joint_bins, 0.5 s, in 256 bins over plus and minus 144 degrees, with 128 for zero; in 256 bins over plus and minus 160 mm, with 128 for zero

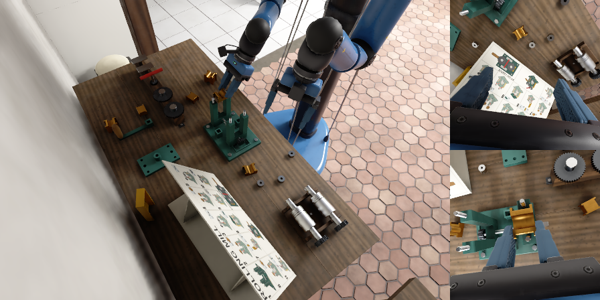R joints -31 -2 108 -21 -80 -141, 492 -54 176, 54 -8 -84, -15 -99 0, 33. L joints 0 11 121 0 -114 25, 516 214 300, 32 0 -95, -39 91 -13, 94. Torso joints 830. Base. Camera 948 460 880, -35 -40 -85, -74 67 -1

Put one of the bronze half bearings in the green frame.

129 128 126 129 129 127 0 128 128 128 128 128 128 255 128 128 128 128
